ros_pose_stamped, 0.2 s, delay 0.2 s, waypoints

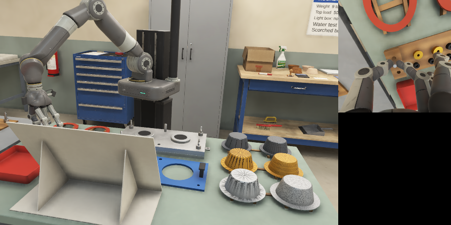R 621 -161 67, 0 5 -100, 4 100 5, 6, tips 0 -16 175, 30 105 171, 0 13 178, -30 105 171. Base. Camera 1376 878 549, -84 -43 -32, -47 88 4
pose: {position: {x: 0.6209, y: -0.1614, z: 0.0673}, orientation: {x: 0.018, y: 1.000, z: 0.024, w: 0.001}}
gripper: {position: 0.0059}
thumb: {thumb_x: 0.0000, thumb_y: -0.0158, thumb_z: 0.1751}
index: {index_x: 0.0303, index_y: 0.1051, index_z: 0.1714}
middle: {middle_x: 0.0000, middle_y: 0.0134, middle_z: 0.1775}
ring: {ring_x: -0.0303, ring_y: 0.1051, ring_z: 0.1714}
base: {forward: 0.0000, left: 0.0000, turn_left: 0.000}

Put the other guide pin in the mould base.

pose: {position: {x: 0.6211, y: -0.1614, z: 0.0847}, orientation: {x: 0.018, y: 1.000, z: 0.024, w: 0.001}}
gripper: {position: 0.0000}
thumb: {thumb_x: 0.0000, thumb_y: -0.0039, thumb_z: 0.1699}
index: {index_x: 0.0303, index_y: 0.0968, index_z: 0.1753}
middle: {middle_x: 0.0000, middle_y: -0.0070, middle_z: 0.1678}
ring: {ring_x: -0.0303, ring_y: 0.0968, ring_z: 0.1753}
